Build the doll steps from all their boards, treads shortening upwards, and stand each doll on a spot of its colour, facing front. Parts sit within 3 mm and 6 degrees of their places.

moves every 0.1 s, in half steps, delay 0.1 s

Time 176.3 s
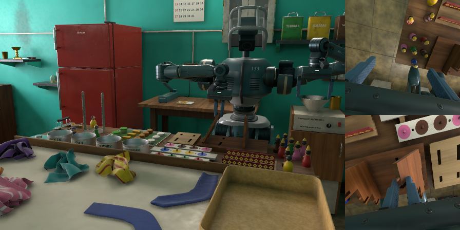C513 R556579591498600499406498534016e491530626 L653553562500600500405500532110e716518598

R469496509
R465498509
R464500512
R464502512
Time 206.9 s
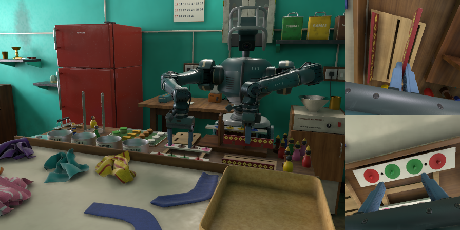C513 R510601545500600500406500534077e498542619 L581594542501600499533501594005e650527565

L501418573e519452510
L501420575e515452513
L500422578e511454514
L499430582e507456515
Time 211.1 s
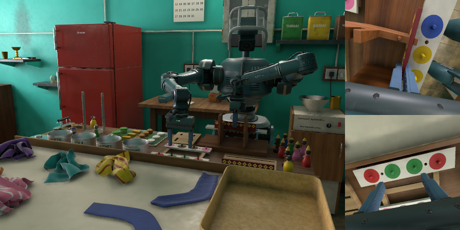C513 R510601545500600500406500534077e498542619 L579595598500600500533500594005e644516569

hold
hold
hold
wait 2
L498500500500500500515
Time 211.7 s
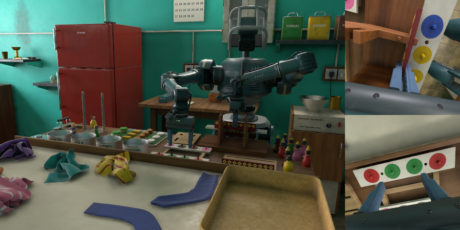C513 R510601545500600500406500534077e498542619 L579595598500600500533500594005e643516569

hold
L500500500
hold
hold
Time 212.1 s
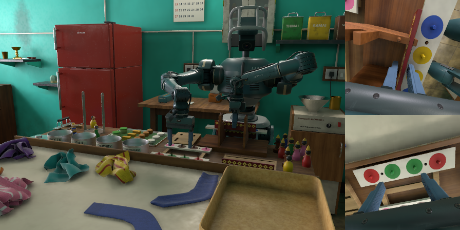C513 R510601545500600500406500534077e498542619 L579595598500600500533500594020e643516569

hold
R492512493 L500482500500500500506
R487524488 L500462498
R492536489 L502438491
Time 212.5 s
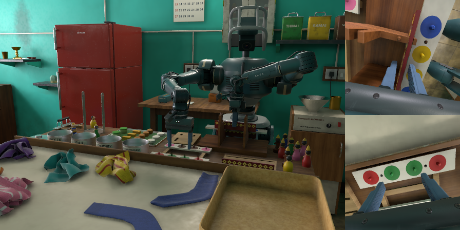C513 R509603544500600500406500534077e499543619 L579592598500600500533500594026e644515569

R495540495 L502418481
R498534498 L505418456
R500526500 L508430431
L512450410
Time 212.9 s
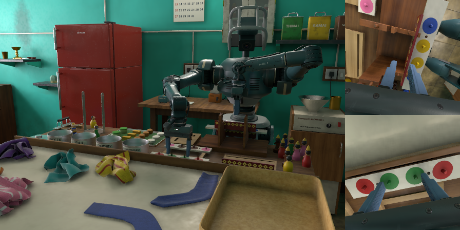C513 R508611543500600500406500534077e501546617 L579576591500600500533500594026e650509570

R500504500 L512470401
L513490395e524508497
R500500500500500500460 L513506395
R500500500500500500460 L511526398
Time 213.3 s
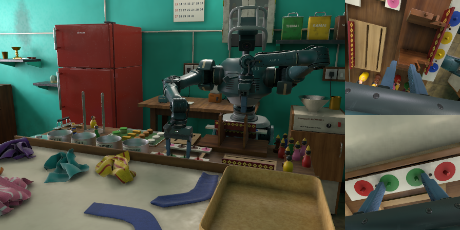C513 R508612543500600500406500534077e501547617 L582571569500600500533499594026e657510570

R500500500500500500460 L510544404
R500500500500500500460 L509556408
R500500500500500500490 L510564412e490536490
R500500500500500500490 L509570414
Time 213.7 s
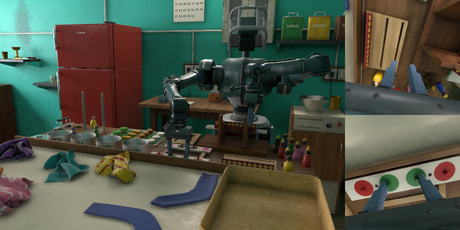C513 R508612543500600499406500534065e501547617 L585580548500600501533499594026e658518567

R500500500500500500490 L507568417
L508566421
L507562427
L505546446
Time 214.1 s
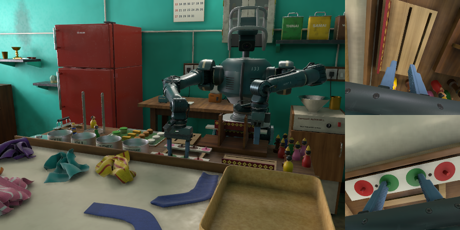C513 R509612543500600499406500534065e501547617 L587595530501600501533499594026e653528565

L503530465
L500514482
hold
L498500500
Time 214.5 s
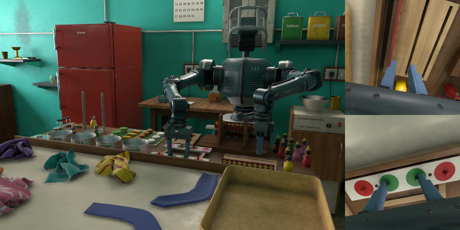C513 R508612543500600499406500534065e501547617 L588601523500600500533500594026e649533565

hold
R500498500
R500486500
R500470500
R502452502
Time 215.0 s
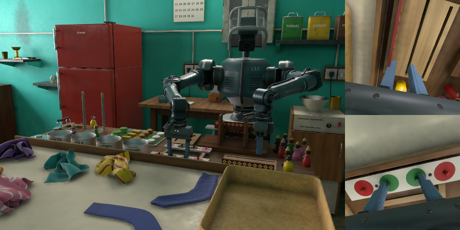C513 R508611543500600500406500534065e501547617 L588601523500600500533500594026e649533565

R509438506
R531430522
R551428536
R565432548
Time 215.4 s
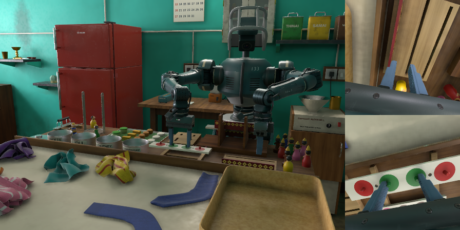C513 R512598545500600499406500534065e498541619 L588601523500600500533500594026e649533565

R573438554
R575442558
R577440557
R577440555
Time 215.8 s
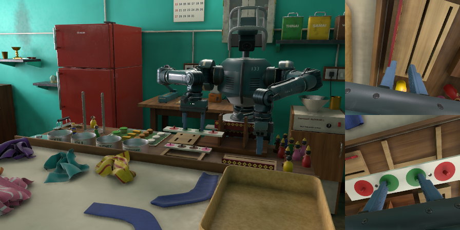C513 R527584557499600499406500534065e493534624 L588601523500600500533500594026e649533565

R577442557
R579446557
R582450558
R585462562e520470488
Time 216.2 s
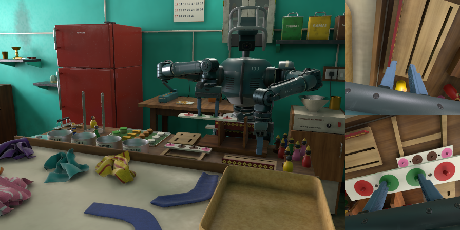C513 R543571570499600499406500534065e493528624 L588601523500600500533500594026e649533565

R587478564
R589488565
R589494565
R580504559
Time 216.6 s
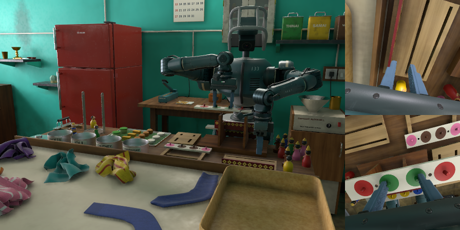C513 R562566584499600499406500534065e498523621 L588601523500600500533500594026e649533565

R565516548
R541540532
R520562516
R508562507
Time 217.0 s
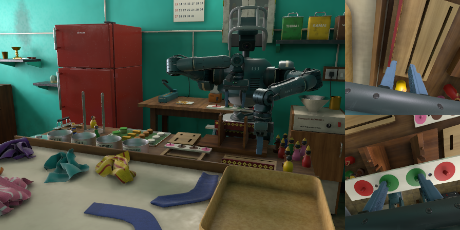C513 R576570594499600499406500534065e505523616 L588601523500600500533500594026e649533565

R502546502e496516499
R500524500
hold
hold
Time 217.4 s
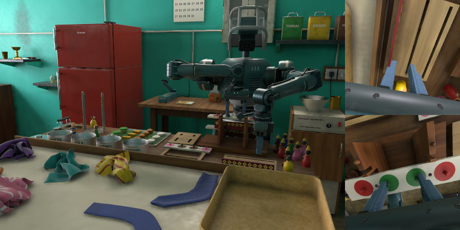C513 R577580595500600499406500534065e505528615 L588601523500600500533500594026e649533565

hold
R500500498
R497504495
R496508493
R497510496
